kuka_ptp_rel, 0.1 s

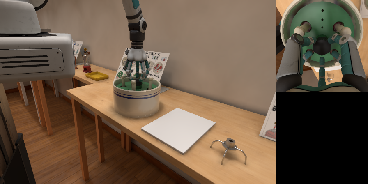R joints -38 39 108 0 33 81, 460 317 1035, 0 0 -100, 74 -67 0, 61, tips 0 -38 147, 37 -12 146, 23 31 146, -22 31 147, -37 -12 147. Torso joints 891. Base. Camera 170 -446 1269, 34 87 -36, 93 -36 2

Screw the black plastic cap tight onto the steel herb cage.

PTP_REL {A1 0.00, A2 0.46, A3 -0.22, A4 -0.03, A5 -0.17, A6 0.48}
GRIP(61.4)
